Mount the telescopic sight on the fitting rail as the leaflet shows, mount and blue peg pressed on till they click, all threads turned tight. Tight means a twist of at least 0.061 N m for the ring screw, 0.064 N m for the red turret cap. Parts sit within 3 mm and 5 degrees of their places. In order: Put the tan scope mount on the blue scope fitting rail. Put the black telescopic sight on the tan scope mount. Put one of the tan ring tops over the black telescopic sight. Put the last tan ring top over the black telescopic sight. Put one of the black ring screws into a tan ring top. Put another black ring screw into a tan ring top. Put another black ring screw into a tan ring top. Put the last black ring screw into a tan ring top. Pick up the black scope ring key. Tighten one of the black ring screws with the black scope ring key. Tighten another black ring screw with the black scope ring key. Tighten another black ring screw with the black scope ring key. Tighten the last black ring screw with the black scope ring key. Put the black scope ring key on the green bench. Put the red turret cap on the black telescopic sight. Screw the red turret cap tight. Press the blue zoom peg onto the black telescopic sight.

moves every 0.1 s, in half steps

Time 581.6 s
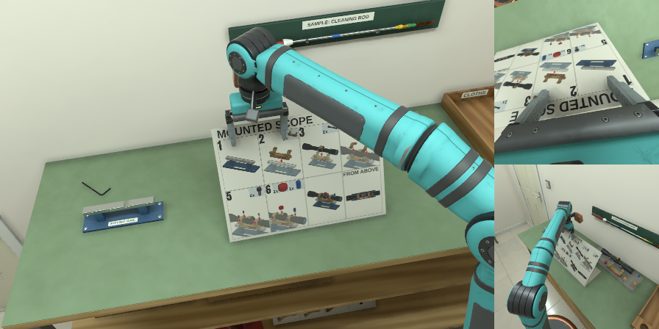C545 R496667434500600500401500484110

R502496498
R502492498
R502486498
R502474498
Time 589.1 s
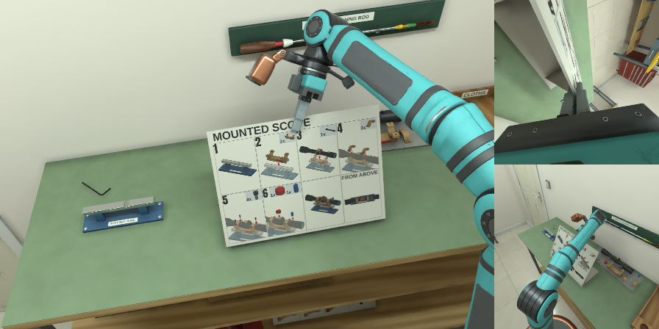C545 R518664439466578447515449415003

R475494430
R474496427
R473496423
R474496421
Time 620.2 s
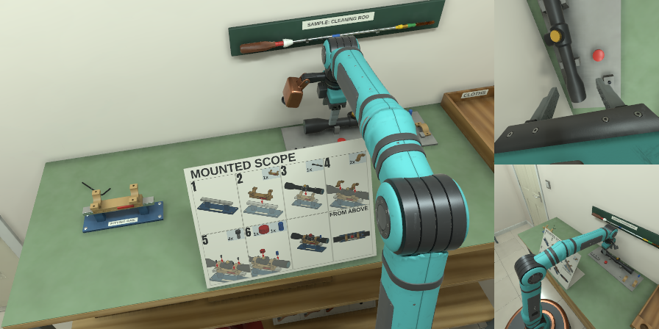C545 R552701500497598518512518402071

R629506563506500499500
R608504554
R580502538504502499500
R555500527
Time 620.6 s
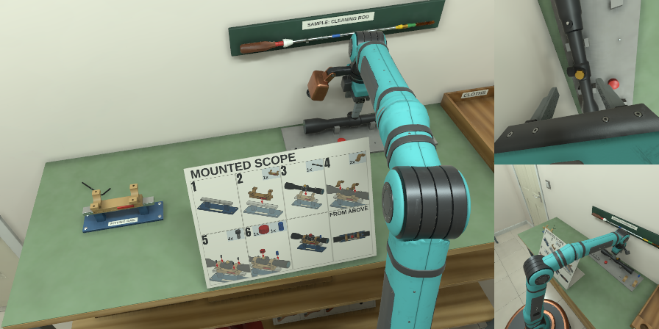C545 R567703508497598520512520403071

R531498514
hold
hold
hold
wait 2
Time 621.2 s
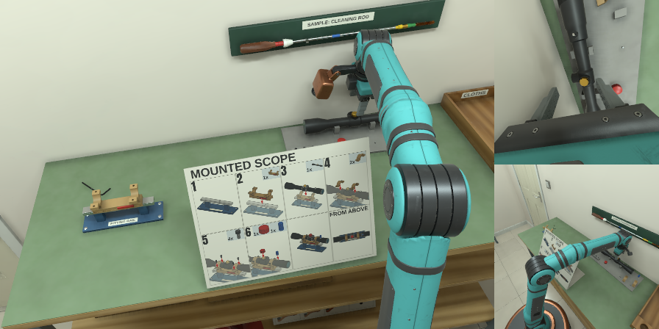C545 R571703510497598521512521403071

hold
R496498498
hold
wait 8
R498510498
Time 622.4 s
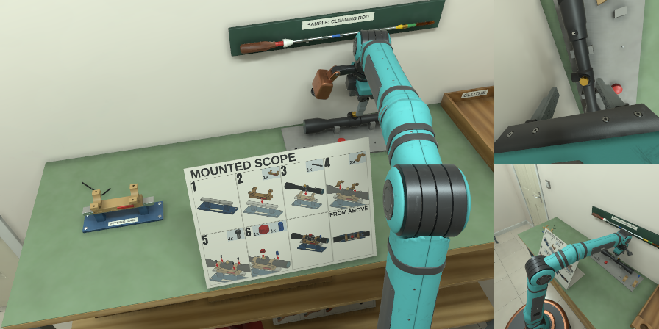C545 R571703510497598521512521403071

R496524498
R496550498500498500500
R494568497
R496572498
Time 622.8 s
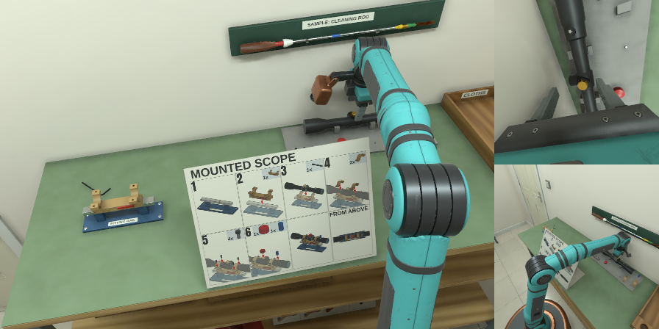C545 R570709510497598520512521403071

R497564496
R499546496
R499528496
hold
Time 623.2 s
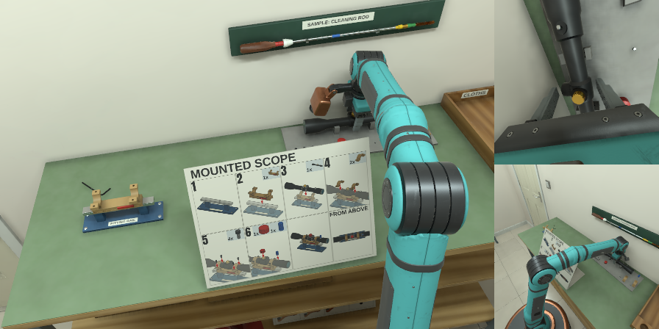C545 R570718510497598520512521403071

R500504498
hold
hold
hold
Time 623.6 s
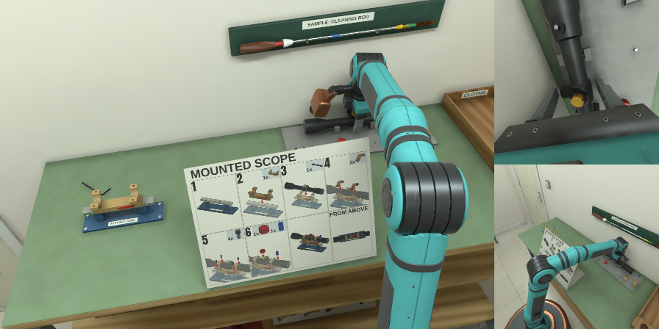C545 R570719510497598520512521403071

R498496498500500500460
R498496498500500500460
R498498498500500500460
R498498498500500500490
R498498498502500500490
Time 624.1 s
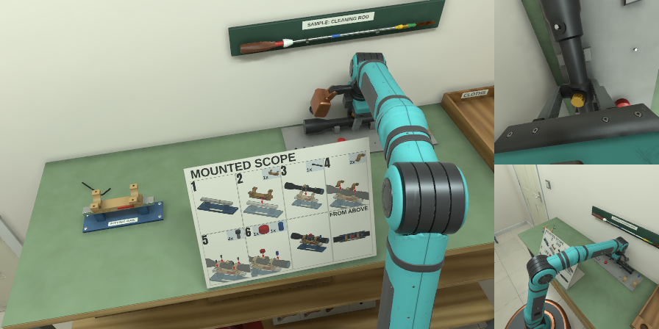C545 R570719510497598520512520403054

R498498498502500500490
hold
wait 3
R500494500
R500488500
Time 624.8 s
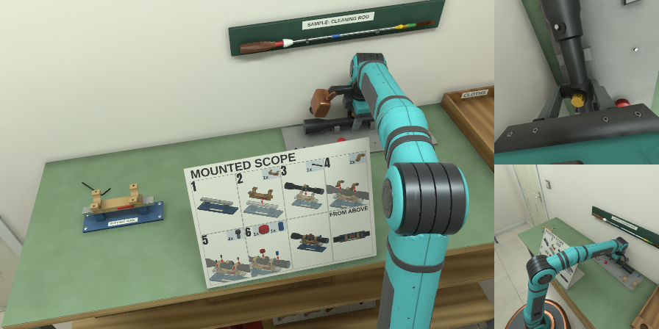C545 R570719510497598521512521403054

R500474500
R497458496
R489442493500500500500
R477432487
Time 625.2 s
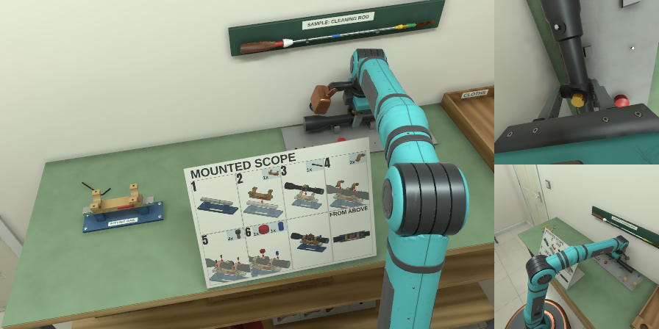C545 R570715510497598521512521403054

R457428476
R432432465
R403444451
R379456440502498500500
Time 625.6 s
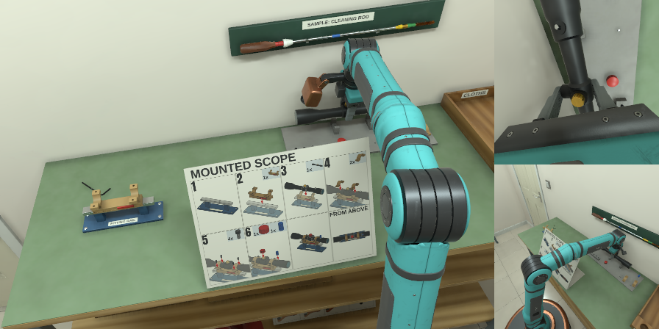C545 R561705505497598521512521403054

R362468430
R350476424
R347478423502498502500
R345482423
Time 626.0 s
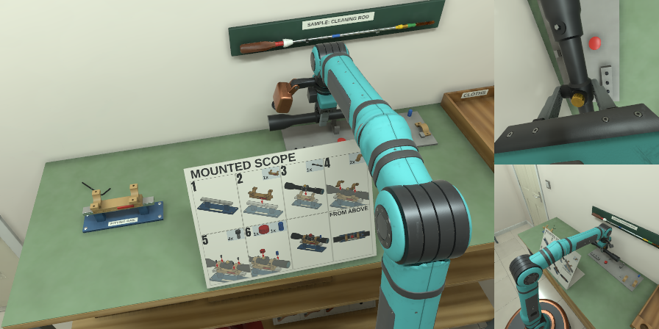C545 R539701495498598522513522403054

R345480423502498502500
R345482422
R343480422502498502500
R343482422
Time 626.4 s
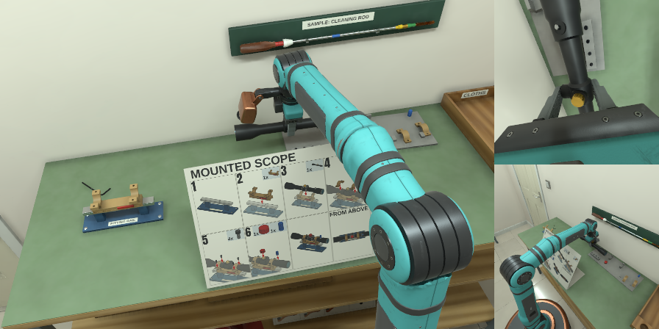C545 R514699483497597523514523404054

R345480422502498502500
R346482421
R346482421
R344482421502498502500
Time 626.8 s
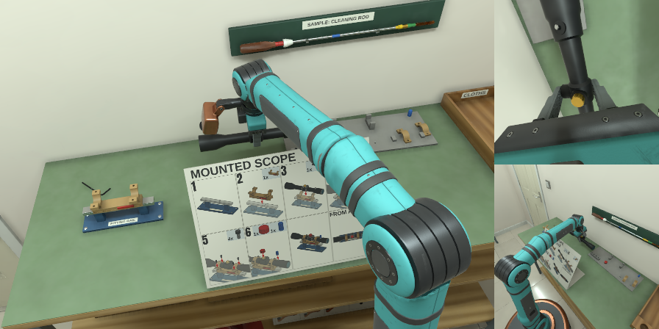C545 R490697471497597524514524404054

R344480423
R344482422
R346482422
R346482422502498502500
